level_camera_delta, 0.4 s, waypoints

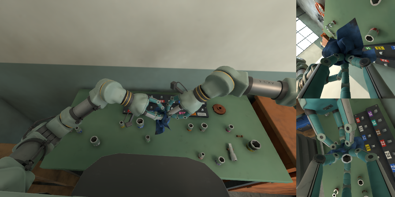R 93 482 311, -57 82 3, 64 42 64, 20, tips 0 -16 145, 20 6 146, -12 13 144. L 53 489 314, 82 58 -4, -55 80 22, 3, tips 0 7 147, 9 -6 148, -9 -6 148. Base. Camera 646, 0 77 63, 100 0 0

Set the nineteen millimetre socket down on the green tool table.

R498498501433596504485t500523486i465486476m526479479 L501500499500500500523t500477485i470518476m529518477 B500500500
